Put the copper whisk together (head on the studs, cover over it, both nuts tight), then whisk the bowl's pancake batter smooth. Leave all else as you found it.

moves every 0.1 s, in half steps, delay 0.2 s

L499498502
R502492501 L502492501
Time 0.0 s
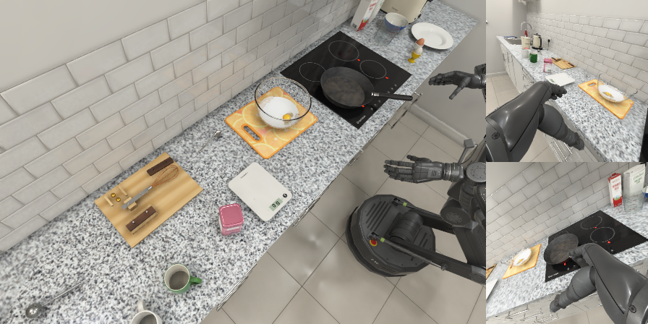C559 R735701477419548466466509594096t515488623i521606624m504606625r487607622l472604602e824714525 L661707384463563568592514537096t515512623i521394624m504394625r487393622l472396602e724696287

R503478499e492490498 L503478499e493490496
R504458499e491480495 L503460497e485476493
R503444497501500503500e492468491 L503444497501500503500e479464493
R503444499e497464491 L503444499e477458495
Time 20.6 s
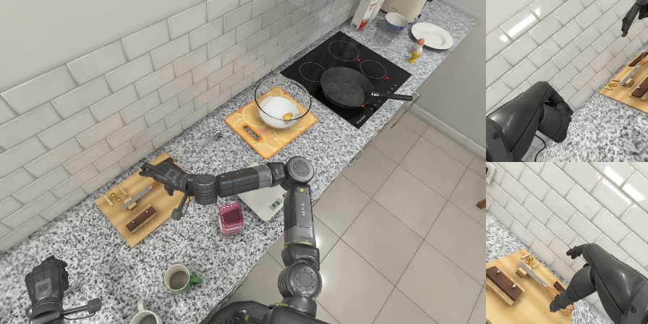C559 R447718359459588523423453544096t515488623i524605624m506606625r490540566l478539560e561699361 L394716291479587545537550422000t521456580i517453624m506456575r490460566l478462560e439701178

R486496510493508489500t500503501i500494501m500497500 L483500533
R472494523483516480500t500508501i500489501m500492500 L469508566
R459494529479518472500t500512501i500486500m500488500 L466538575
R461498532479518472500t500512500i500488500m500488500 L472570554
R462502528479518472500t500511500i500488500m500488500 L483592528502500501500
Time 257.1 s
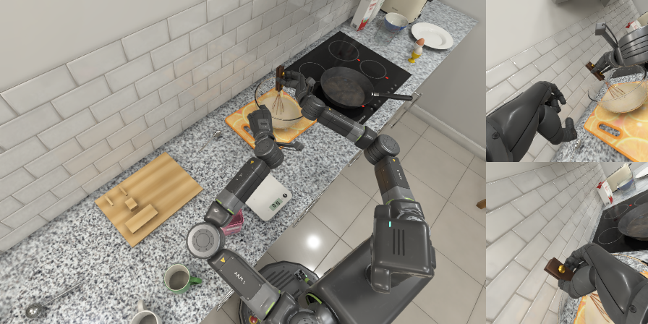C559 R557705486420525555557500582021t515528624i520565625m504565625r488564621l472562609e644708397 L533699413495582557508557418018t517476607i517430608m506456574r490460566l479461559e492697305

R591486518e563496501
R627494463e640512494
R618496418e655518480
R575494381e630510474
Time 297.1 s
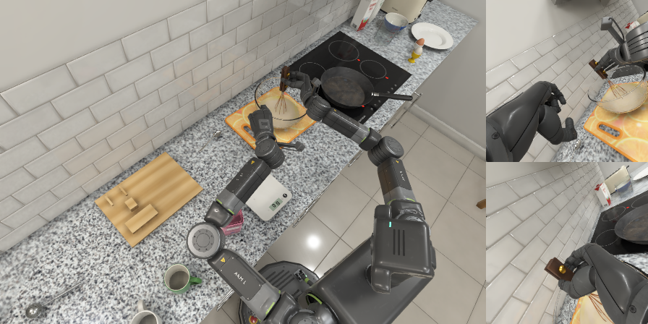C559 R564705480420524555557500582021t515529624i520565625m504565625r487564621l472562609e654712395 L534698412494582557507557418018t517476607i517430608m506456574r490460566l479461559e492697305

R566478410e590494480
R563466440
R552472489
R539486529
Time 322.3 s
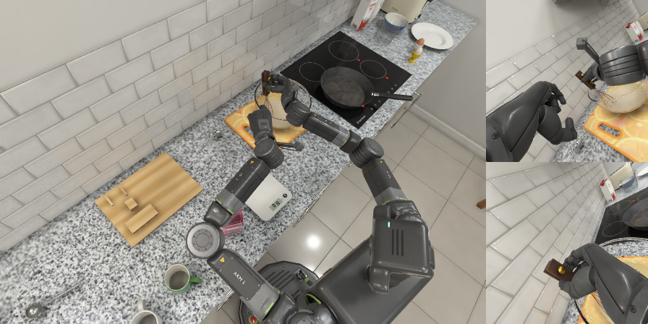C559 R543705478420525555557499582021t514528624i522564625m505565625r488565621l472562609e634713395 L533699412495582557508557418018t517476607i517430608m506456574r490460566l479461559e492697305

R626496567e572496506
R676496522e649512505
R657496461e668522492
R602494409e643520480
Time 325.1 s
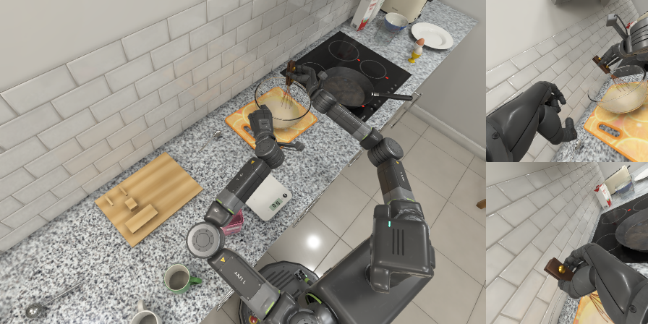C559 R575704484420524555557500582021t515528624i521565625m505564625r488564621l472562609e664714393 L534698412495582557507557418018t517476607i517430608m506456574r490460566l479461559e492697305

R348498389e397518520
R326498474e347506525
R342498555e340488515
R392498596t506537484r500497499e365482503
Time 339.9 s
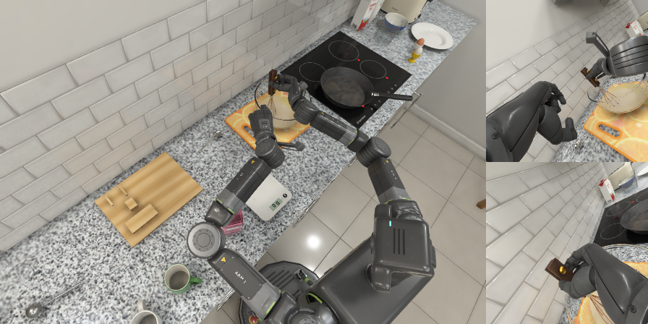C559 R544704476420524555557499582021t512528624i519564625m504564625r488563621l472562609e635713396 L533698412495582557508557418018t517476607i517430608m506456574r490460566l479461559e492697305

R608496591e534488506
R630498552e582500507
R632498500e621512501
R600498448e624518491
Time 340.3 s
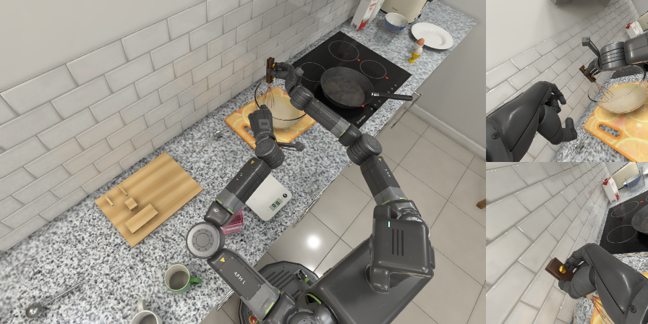C559 R556704495420524555557500582021t514528624i519565625m504564625r487563620l472562609e640710396 L534698412494582557507557418018t517476607i517430608m506456574r490460566l479461559e492697305

R472500376e546524494
R343498318e439526502
R357494323e438522504
R474490376e520512496
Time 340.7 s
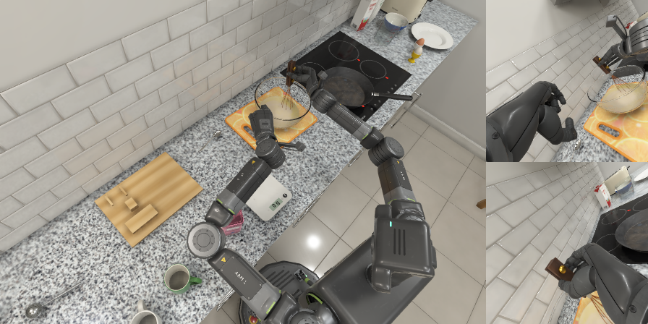C559 R565705482420524555557500582021t514528624i519565625m504564625r487563621l472562609e650714396 L535698412494582557507557418018t517476607i517430608m506456574r490460566l479461559e492697304

R595492452e598500489
R638496502e622494480
R630496554e599490479
R599498590e559490485
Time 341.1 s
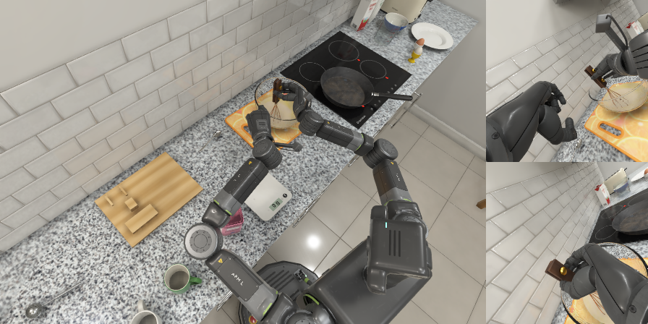C559 R562704462421524556557499582021t512528624i519564625m504565625r487565621l472562609e661715394 L533698412495582557508557418018t517476607i517430608m506456574r490460566l479461559e492697305

R544500613e499492502
R493504609e449492515
R380502523t504536484i502478492e383504524
R279498428e324510520
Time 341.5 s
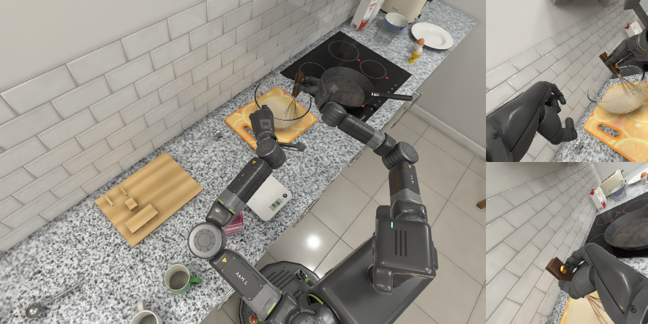C559 R578705480420524555557500582021t515529624i519565625m504565625r487562621l472562609e664713393 L534698412494582557507557418018t517476607i517430608m506456574r490460566l479461559e492697305

R283490431e323502509
R373486517e365486497
R490488598e432474497
R556494616e475474500
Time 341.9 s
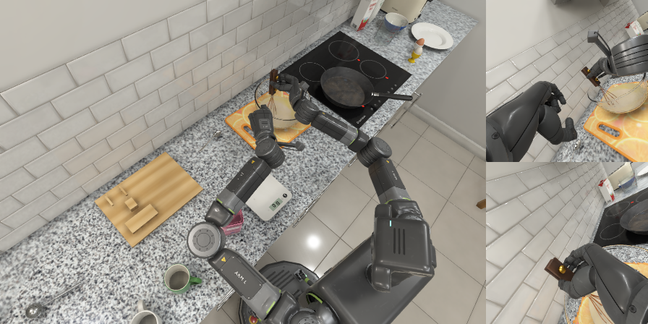C559 R545705475420524555557500583021t515528624i522565625m505565625r487564621l472562609e635713396 L533698412495582557508557418018t517476607i517430608m506456574r490460566l479461559e492697304

R605496594e532484506
R629494557e578498506
R631498504e616512503
R609500455e628520492
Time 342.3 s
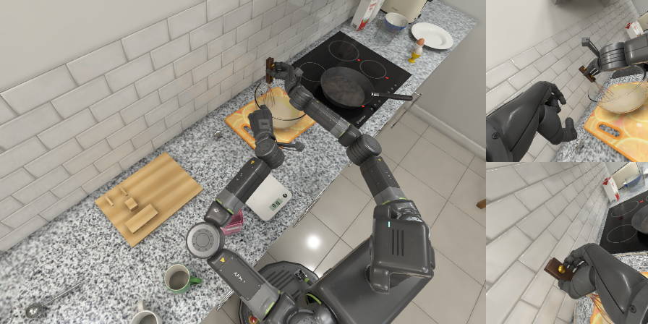C559 R555704495420524555557500582021t515528624i523565625m505564625r487563620l472562609e639710396 L534698412494582557507557418018t517476607i517430608m506456574r490460566l479461559e492697305

R487502383e557526493
R350500323e446526500
R348494324e434520502
R459490378e505512497
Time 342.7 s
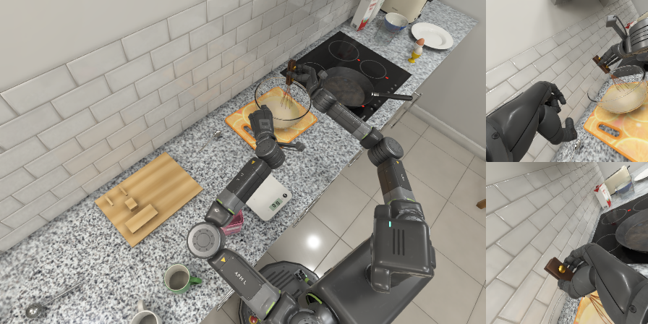C559 R567705483420524555557500582021t515528624i523565625m505564625r487563621l472562609e651714396 L535698412494582557507557418018t517476607i517430608m506456574r490460566l479461559e492697304

R548488448e556504495
R544494480
hold
hold
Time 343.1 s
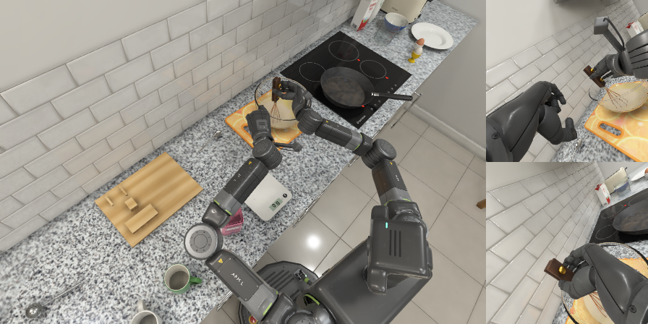C559 R557704462420524556557499582021t514528624i523564625m505565625r487564621l472562609e653716395 L533698412495582557507557418018t517476607i517430608m506456574r490460566l479461559e492697305

hold
hold
hold
R554496500
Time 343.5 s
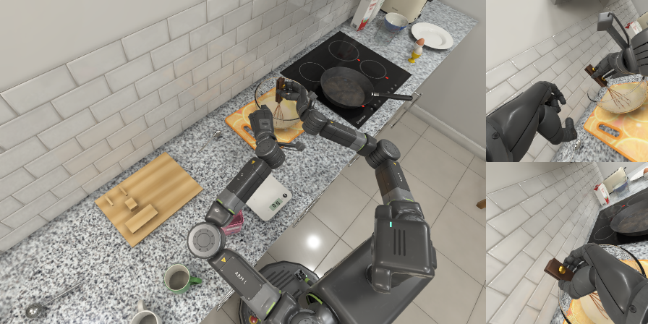C559 R557704463420524555557500582021t514528624i523564625m505565625r487564621l472562609e653716395 L533698412494582557508557418018t517476607i517430608m506456574r490460566l479461559e492697305

R601496511
R621496549t506537484r501493498e596488480
R595496585e556484488
R546500613e497488503
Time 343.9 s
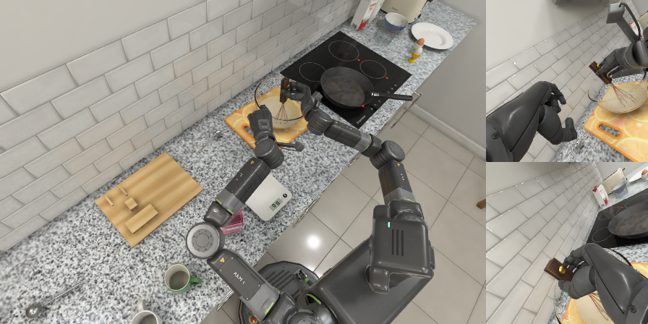C559 R569704464420524555557500582021t514528624i523564625m505565625r487564621l472562609e666715393 L534698412494582557507557418018t517476607i517430608m506456574r490460566l479461559e492697305

R485504602e443496515
R367502515t503537484i497478491e377502524
R274500425e322510519
R285490436e324502507
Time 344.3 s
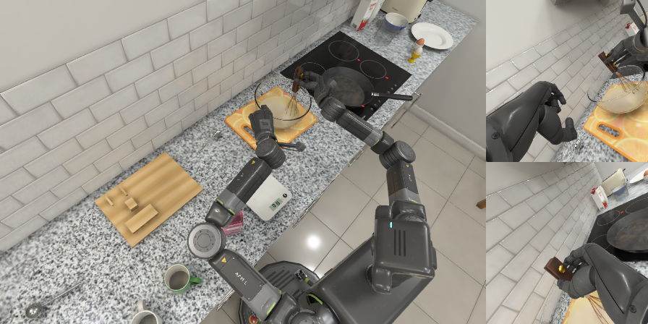C559 R575705484420524555557500582021t517528624i523565625m505564625r488562621l472562609e658714395 L534698412494582557507557418018t517476607i517430608m506456574r490460566l479461559e492697304

R385486525e371484497
R498488600e438472497
R562496616e480474502
R607498593e536486505
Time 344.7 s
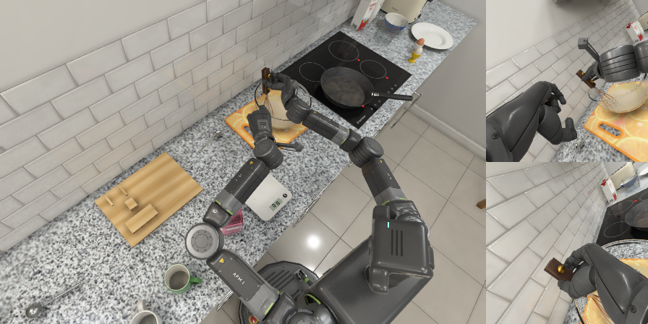C559 R543704480420524555557499582021t516528624i520565625m504564625r488562620l472562609e632712395 L533698412495582557508557418018t517476607i517430608m506456574r490460566l479461559e492697305

R630496554t502537483m500492497e582498507
R631496497
R600498448
R472500376e544526493
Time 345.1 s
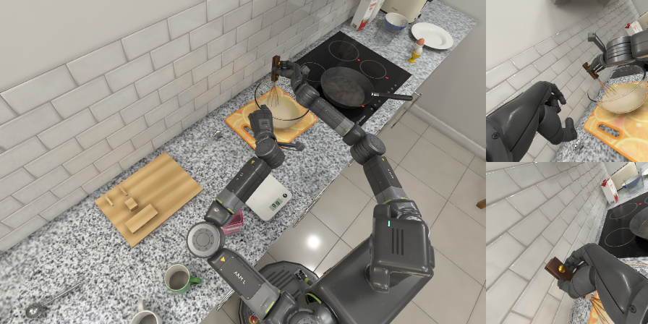C559 R563705496420524555557500582021t516528624i520565625m504564625r488562621l472562609e646711396 L534698413494582557507557418018t517476607i517430608m506456574r490460566l479461559e492697305

R343500318e441524500
R355494322
R475490375
R595492450e602502488
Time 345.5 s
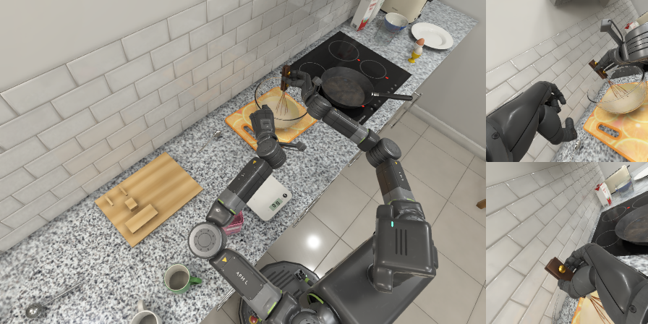C559 R554705472420524555556500583021t516528624i520565625m504564625r488562621l472562609e646716396 L534698412494582557507557418018t517476607i517430608m506456574r490460566l479461559e492697304

R639496500e624494480
R632498554e601488479
R599498590e557490486
R544502613e499490502
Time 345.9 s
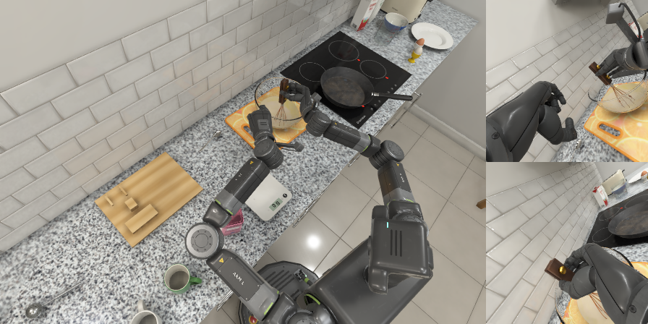C559 R569704464420524556557499582021t514528624i520565625m504565625r488564621l472562609e666715393 L534698412494582557507557418018t517476607i517430608m506456574r490460566l479461559e492697305

R492502606e446490517
R381502525e383504524
R281498431e324510520
R281492431e321502509
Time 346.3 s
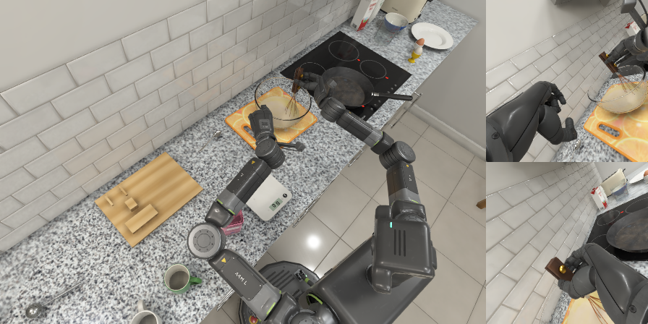C559 R576705484420524555557500582021t515528624i519565625m504564625r488562621l472562609e659714395 L534698412494582557508557418018t517476607i517430608m506456574r490460566l479461559e492697304

R370484513e362482498
R487488594e432472497
R555496618e475474500
R604496596e530486505
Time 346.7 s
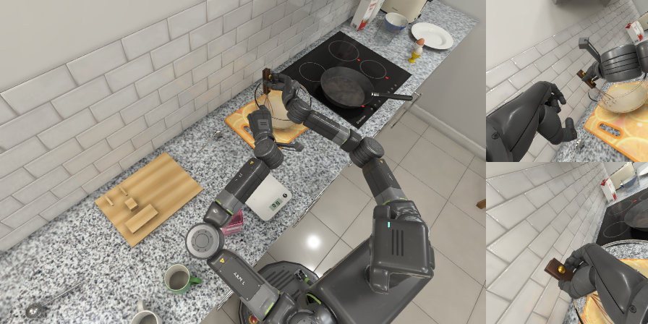C559 R543704480420524555557499582021t515528624i520565625m504564625r488563621l472562609e632712395 L533698412495582557508557418018t517476607i517430608m506456574r490460566l479461559e492697305

R631496558e580498506
R633498504
R611500455t502536484
R487500383e555526492
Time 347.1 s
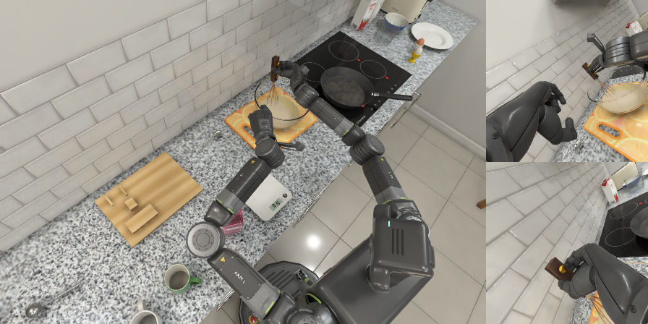C559 R562705496420524555557500582021t515528624i519565625m504564625r488563621l472562609e645711396 L534698413494582557507557418018t517476607i517430608m506456574r490460566l479461559e492697305

R349498320e446524500
R346494317e434520502
R462490368e511514497
R588490446e595504490
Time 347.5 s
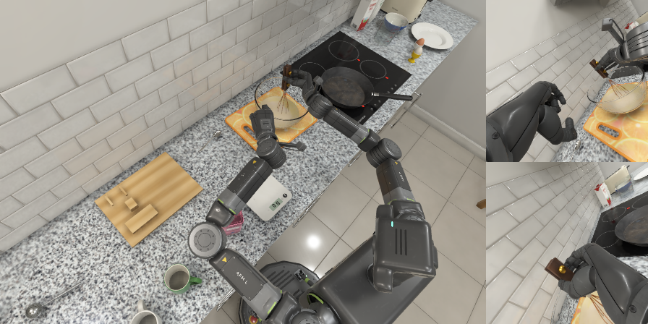C559 R555705472420524555556500583021t515528624i519565625m504564625r488563621l472562609e646716396 L535698412494582557507557418018t517476607i517430608m506456574r490460566l479461559e492697304

R638496495t507536484i500480492r501491497e621496482
R633498550e603488480
R601498586e561486486
R549500612e502492501
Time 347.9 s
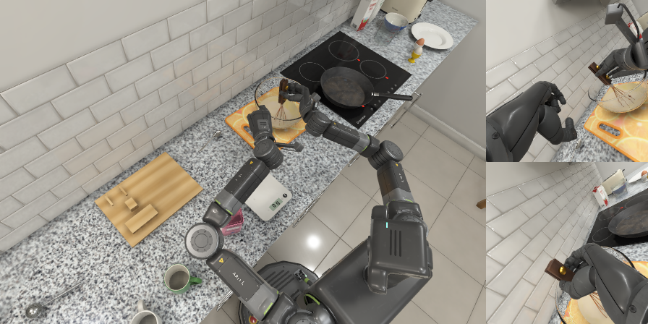C559 R569704463420524556557499582021t513528624i520564625m504565625r488564621l472562609e665716393 L534698412494582557507557418018t517476607i517430608m506456574r490460566l479461559e492697305

R499500611e452494514
R392500535e388504523
R288494435e330506522
R293486399e346506510
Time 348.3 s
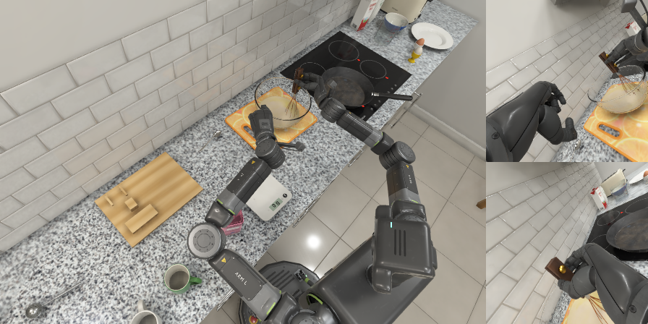C559 R576705484420524555557500582021t516528624i519565625m504564625r488562621l472562609e659715394 L534698412494582557508557418018t517476607i517430608m506456574r490460566l479461559e492697304

R387486433t502536484i501478492r500495498e413500502
hold
hold
hold
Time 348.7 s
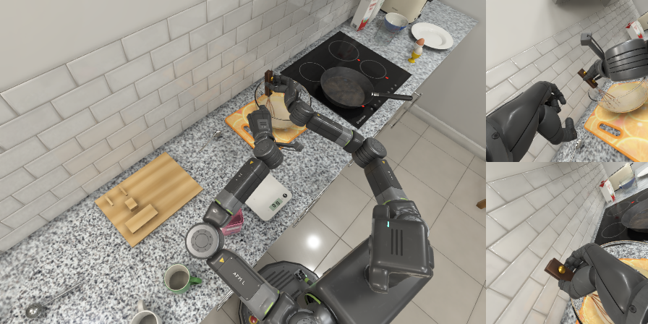C559 R546704471420524555557499582021t514528624i521565625m504565625r488564621l472562609e640715396 L533698412495582557508557418018t517476607i517430608m506456574r490460566l479461559e492697305

hold
hold
R493496496
R493498496
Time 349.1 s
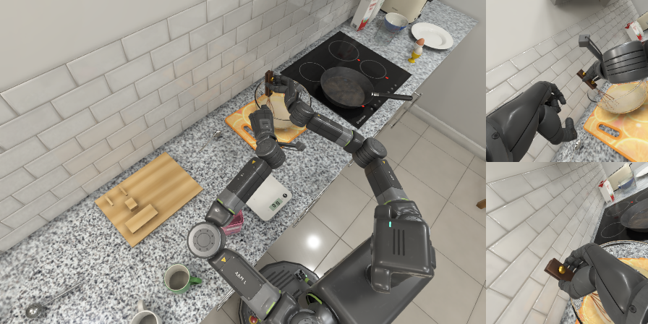C559 R547704471420524555557500582021t514528624i521565625m504565625r488564621l472562609e640715396 L534698412494582557507557418018t517476607i517430608m506456574r490460566l479461559e492697305

hold
hold
hold
hold
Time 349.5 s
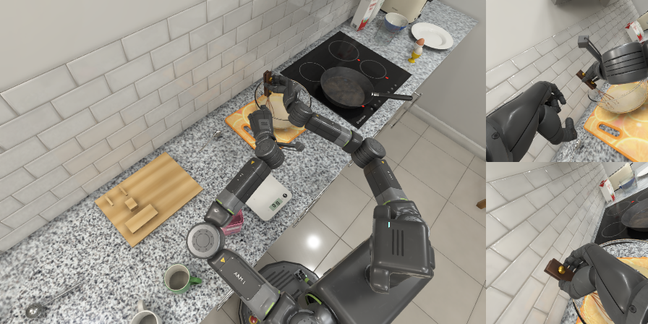C559 R546704471420524555557499582021t514528624i521565625m504565625r488564621l472562609e639715396 L534698412494582557507557418018t517476607i517430608m506456574r490460566l479461559e492697305

hold
R485496539t505536484
R480496584
R508496614
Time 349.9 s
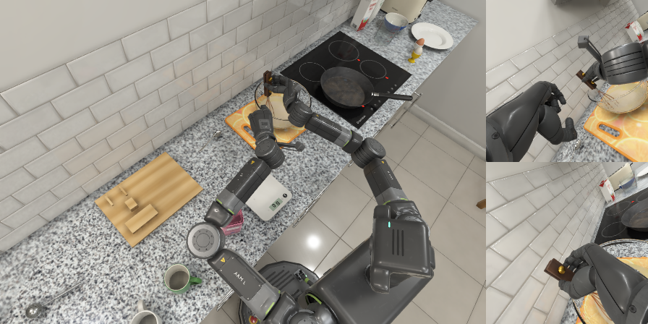C559 R546704471420524555557499582021t514528624i521565625m504565625r488564621l472562609e637715396 L534698412494582557507557418018t517476607i517430608m506456574r490460566l479461559e492697305

R554498609e485472502
R606494584e544482508
R632492546e590498507
R636498495e625516502
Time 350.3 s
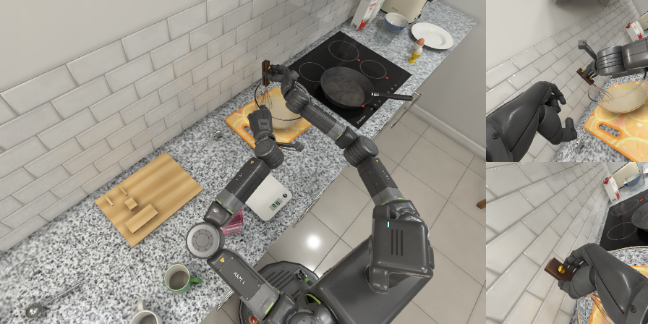C559 R549705492420525555556500583021t515528624i521565625m504564625r488563620l472562609e634711396 L533698412495582557508557418018t517476607i517430608m506456574r490460566l479461559e492697305

R591502443e618520493
R457502369e533526494
R338498315e435528498
R361492322e443524501
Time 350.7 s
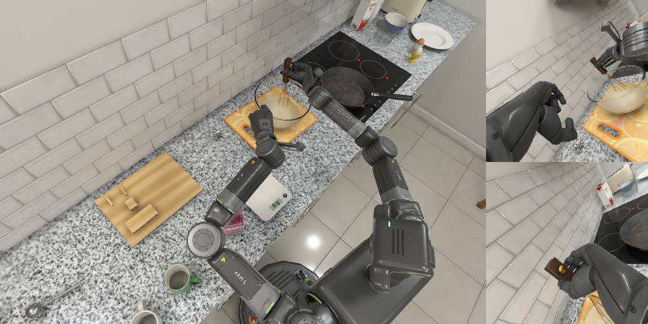C559 R571705490420524556557500582021t515528624i521565625m504564625r488563621l472562609e654714395 L535698412494582557507557418018t517476607i517430608m506456574r490460566l479461559e492697305

R487488383e526512496
R602490457e604502489
R639496506e621494482
R629496557e596488482
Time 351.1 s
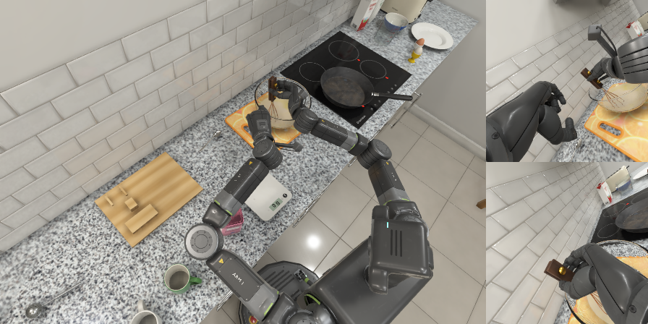C559 R555704462421524556557499582021t513528624i522564625m504565625r488565621l472562609e654717395 L532699412495582557508557418018t517476607i517430608m506456574r490460566l479461559e492697305

R594498595e552488489
R540500613e492490504
R483502601e440492517
R368504513e375506523
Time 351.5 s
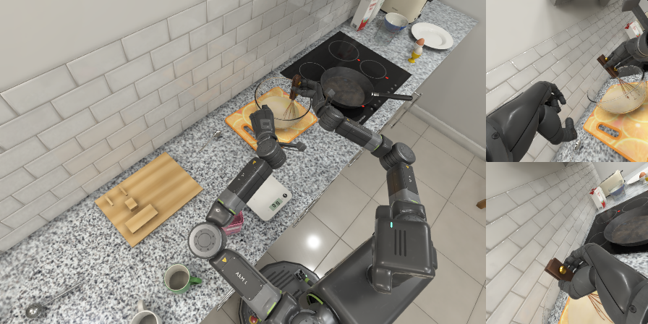C559 R578704474420524555557500582021t515528624i521564625m504564625r488563621l472562609e667715393 L535698412494582557507557418018t517476607i517430608m506456574r490460566l479461559e492697305

R276498427e318510518
R287490437e322500507
R385484525e371478497
R498490600e438472497
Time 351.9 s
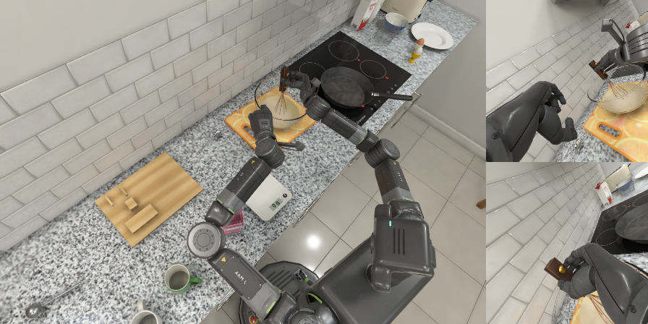C559 R551706475420524554556500583021t515528624i521564625m504564625r488562620l472562609e639716396 L534698413494582557507557418018t517476607i517430608m506456574r490460566l479461559e492697304

R559496617e479472500
R608498591e538486506
R630496552
R633498498
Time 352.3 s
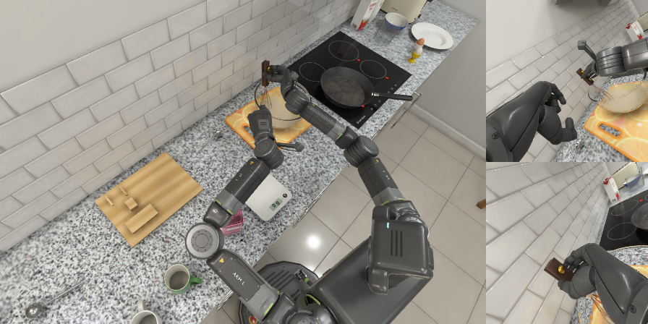C559 R549705492420525555557500582021t515528624i522564625m504564625r488563620l472562609e633711396 L534698412494582557507557418018t517476607i517430608m506456574r490460566l479461559e492697305

R600498450
R472502376e546524494
R345498319e442524498
R355494320e439520502
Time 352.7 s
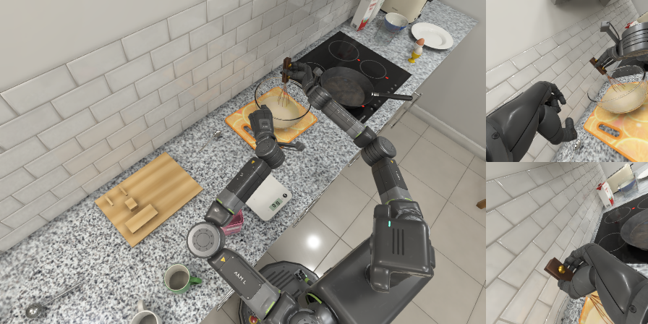C559 R571705490420524556557500582021t515528624i522564625m504564625r488563620l472562609e654715395 L534698412494582557507557418018t517476607i517430608m506456574r490460566l479461559e492697305

R475488375e518514495
R595492452e597502491
R636496501e623496482
R630498554t507537484r501492497e600490481
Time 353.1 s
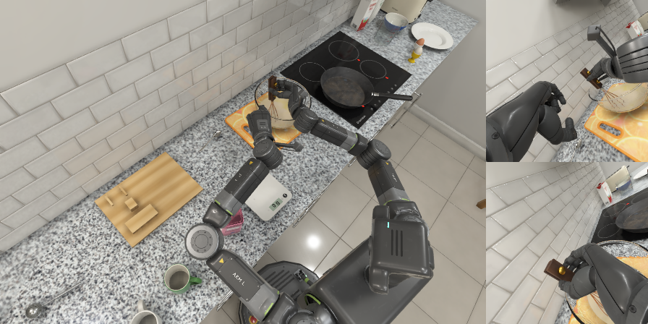C559 R554704462421524556557499582021t513528624i522564625m504565625r488565621l472562609e654717395 L532699412495582557508557418018t517476607i517430608m506456574r490460566l479461559e492697305

R599498590e559486487
R546500613e502490501
R492502606e447492515
R379504525e381504523
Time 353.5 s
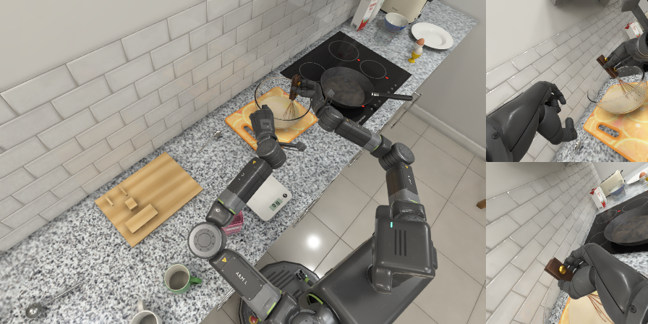C559 R577704474420524555557500582021t516528624i522565625m504564625r488562620l472562609e667715392 L535698412494582557507557418018t517476607i517430608m506456574r490460566l479461559e492697305

R279500430e323510517
R283492431e319502508
R372484514e362480498
R488488597t503537483r500496499e432470497
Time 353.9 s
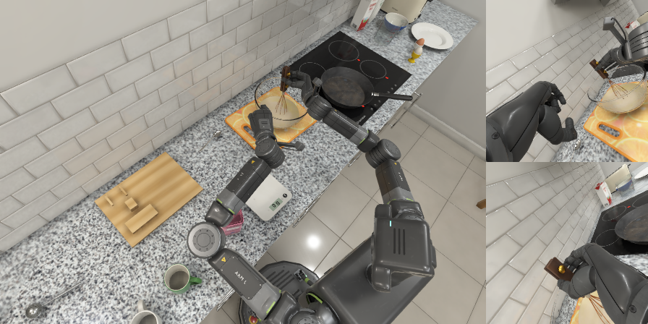C559 R552706476420524554556500583021t517528624i522565625m504564625r488562620l472562609e639716395 L534698413494582557507557418018t517476607i517430608m506456574r490460566l479461559e492697304

R553494617e475470500
R604496596e530484505
R629496557e580498506
R630494501e618514504
